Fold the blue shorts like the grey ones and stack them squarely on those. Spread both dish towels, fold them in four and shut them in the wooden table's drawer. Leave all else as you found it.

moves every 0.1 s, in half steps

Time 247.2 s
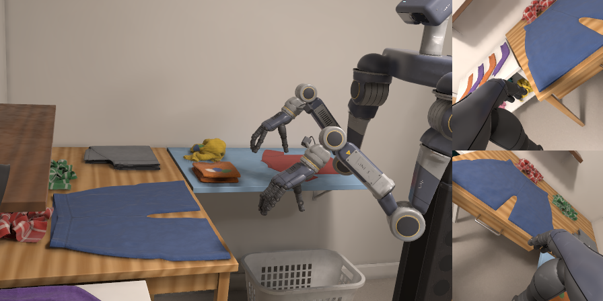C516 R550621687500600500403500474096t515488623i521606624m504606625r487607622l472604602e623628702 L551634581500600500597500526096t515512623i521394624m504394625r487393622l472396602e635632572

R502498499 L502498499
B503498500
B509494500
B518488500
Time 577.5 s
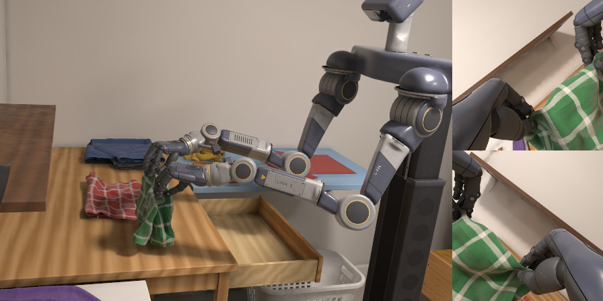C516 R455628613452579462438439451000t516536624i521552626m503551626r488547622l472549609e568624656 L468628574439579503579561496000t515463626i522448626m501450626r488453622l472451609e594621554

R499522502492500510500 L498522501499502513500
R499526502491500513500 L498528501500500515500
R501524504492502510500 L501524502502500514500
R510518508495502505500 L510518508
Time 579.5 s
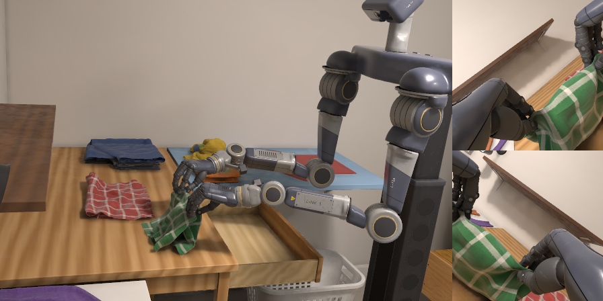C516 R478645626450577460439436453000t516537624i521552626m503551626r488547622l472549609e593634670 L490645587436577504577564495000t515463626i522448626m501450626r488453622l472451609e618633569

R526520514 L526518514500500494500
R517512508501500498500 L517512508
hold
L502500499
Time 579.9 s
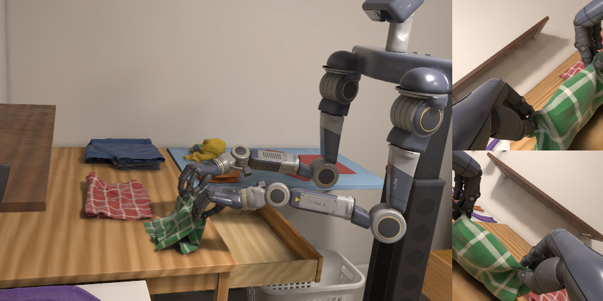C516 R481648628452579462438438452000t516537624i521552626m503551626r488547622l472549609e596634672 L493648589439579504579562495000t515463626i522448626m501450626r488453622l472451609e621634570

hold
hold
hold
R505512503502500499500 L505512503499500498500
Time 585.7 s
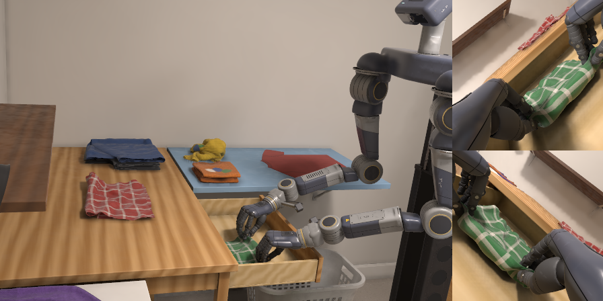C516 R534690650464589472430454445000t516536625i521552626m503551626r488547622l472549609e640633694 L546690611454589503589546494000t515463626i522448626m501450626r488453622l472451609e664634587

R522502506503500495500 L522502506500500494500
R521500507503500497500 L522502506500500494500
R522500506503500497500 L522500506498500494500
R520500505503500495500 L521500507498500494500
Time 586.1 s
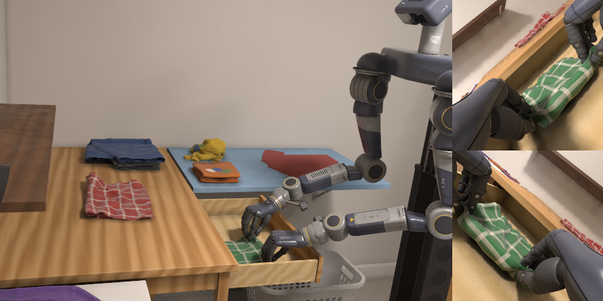C516 R538690652466590474429457444000t516536625i521552626m503551626r488547622l472549609e644632696 L550690613458591502591542494000t515463626i522448626m501450626r488453622l472451609e667634586

R520500505503500495500 L521500507501500496500
R520500505503500495500 L522502506500500494500
R522500504505500495500 L520500505500500494500
R520500505 L518500505499500496500
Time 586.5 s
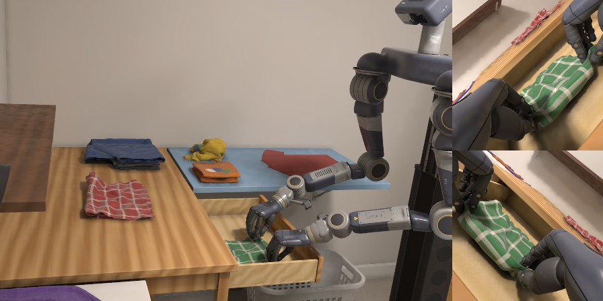C516 R542690653470592476427462443000t516536625i521552626m503551626r488547622l472549609e647631698 L555690614462592503592538494000t515463626i522448626m501450626r488453622l472451609e669633585

R513500503501500498500 L513500503499500498500
hold
hold
hold
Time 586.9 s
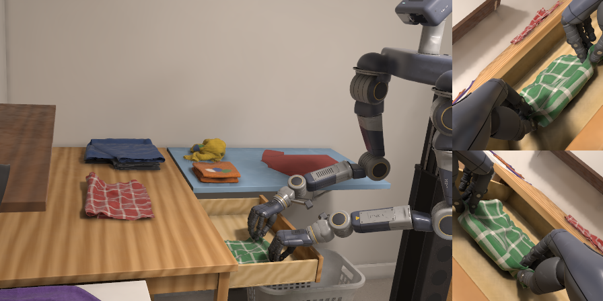C516 R543690653471593477427463443000t516536625i521552626m503551626r488547622l472549609e648631699 L556690614462593503592538494000t515463626i522448626m501450626r488453622l472451609e670633584

hold
R502498501502498499500t503534483i497478489r500501500 L502498499499500498500i497522490
R502496501503498497500t501522490i499489495m501499497r499508501l498507502 L502496501498500494500t503475489i498510496m502502497r500496500l498492502
R502496499505500495500t499497499i500512500m501514500r499524502l497520502 L502496501500500494500t500504498i500488500m502484500r499476502l497480502
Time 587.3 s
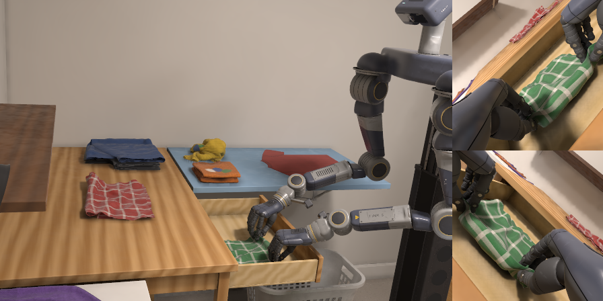C516 R544690653472594478427465442001t516537624i522553626m503553626r487552623l471553611e647631699 L556690614465594502593535494000t515462625i521447626m502448626r487450622l471446611e670633584

R502496499505500495500t498477500i500529500m500525500r499531501l501532500 L502496499500500494500t500523499i500473500m501475500r499468501l500468500
R502496499503500495500t498471501i499525500m501528500r500523499 L502496499498500494500t500529499i500474499m501475500r500476500
R504496499503500495500t499478501i499519499m501518500r501509498 L502496501498500494500t500523500m501486499r501490498
R504496501503500497500t500492500r501506498l501506498 L502496501500500494500t500509500i500492499m501491499r501493499l502494499
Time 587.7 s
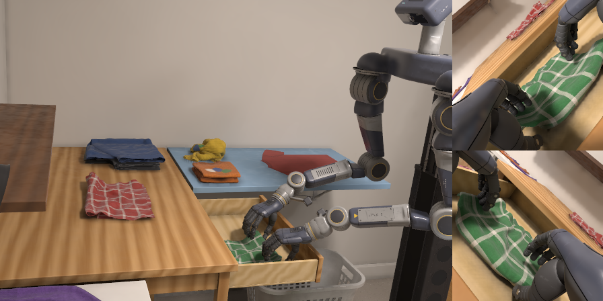C516 R544689653476595481426469441054t514512625i521580626m504581626r487578622l472582610e647631698 L556689614470595502595531494052t515488624i521421626m504422625r487422622l471418610e669633584

R502496501503500497500 L502496501500500494500t500501500
R502496501505502495500 L502496501500500494500r500496500
R502494499505502495500 L502496501
R502496499503500495500 L502496499499500496500
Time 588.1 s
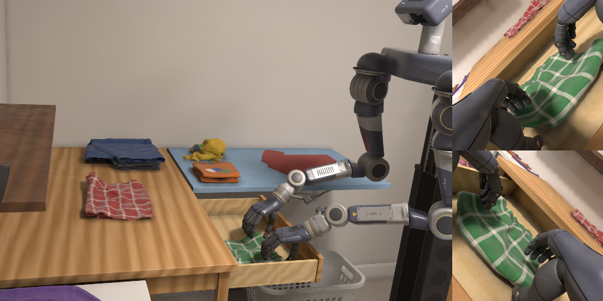C516 R544689653479597484424474441055t515512625i521582625m504581626r487582621l472585609e647631698 L557689614473596502596527494055t515488624i521418625m504418625r488417622l472415610e668634585

R502496499503498495500 L502494501498500492500
R504488499505500495500 L502488501500500492500
R504482499507500494500 L504484501500500492500
R504480501507500494500 L504480499500500492500
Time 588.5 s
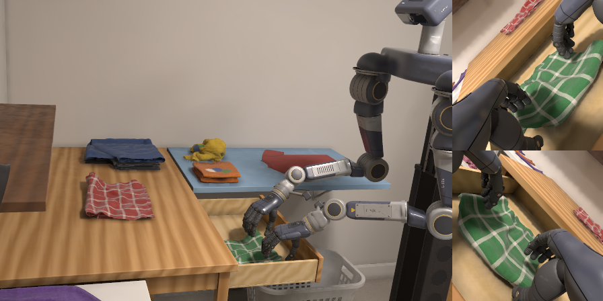C516 R545686653484598488423480439055t515512625i521582625m504581626r487582621l472585609e646632697 L557686615480598501598520494055t515488624i521418625m504418625r487417622l472415610e667634585

R504480501504500493500 L504480501500500492500
R506480500504500493500 L504480501500500492500
R506480500507500494500 L504480501499500490500
R504480499507500494500 L504480501499500490500
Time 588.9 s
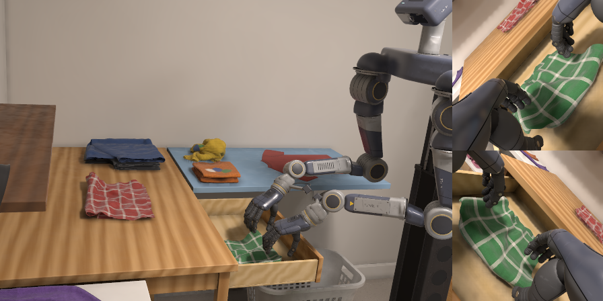C516 R546682654489599492422486439055t515512625i521582625m504581626r487582621l472585609e645632696 L558682615487599501599513494055t515488624i521418625m504418625r487417622l472415610e665634586

R504482499504500493500 L504482501498500492500
R502488501503500495500 L502490501499500496500
R502496501 L502496501
L502498499
hold
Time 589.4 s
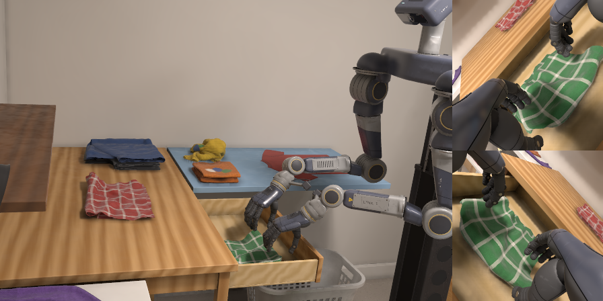C516 R546680654492599493422490439055t515512625i521582625m504581626r487582621l472585609e644632696 L559680615489599501599511494055t515488624i521418625m504418625r487417622l472415610e664634586

R502500499 L502500499
R504512499 L504512499
R506524500 L506524500499500498500
R506528500502500499500 L506528500
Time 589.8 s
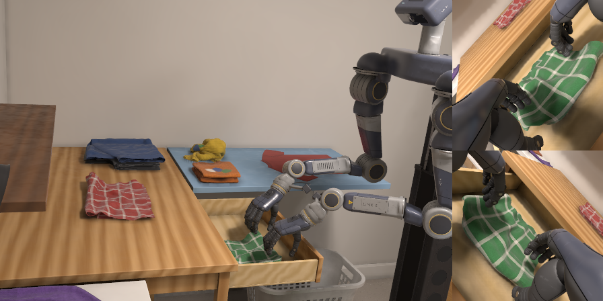C516 R547684654492599494422490439055t515512625i521582625m504581626r487582621l472585609e644632696 L559684615490600500599510494055t515488624i521418625m504418625r487417622l472415610e664634586

R506528498 L504528501
R506530498 L506530500499500498500
R506528500499500498500 L506528500
R504522499501500498500 L504524499
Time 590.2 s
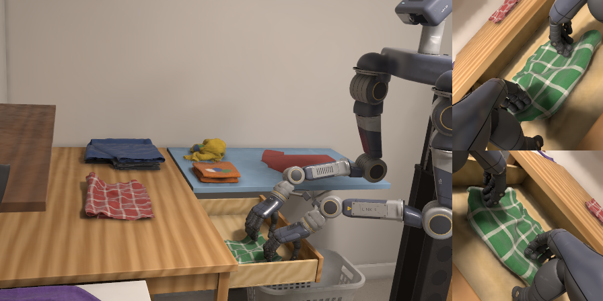C516 R548690654493600494422491438055t515512625i521582625m504581626r487582621l472585609e644632696 L560690615491600500599509494055t515488624i521418625m504418625r487417622l472415610e664634586

R502518499 L502520499501500498500
R502516499502500499500 L502516499
R502516499 L502516499499500498500
R502510499 L502510499
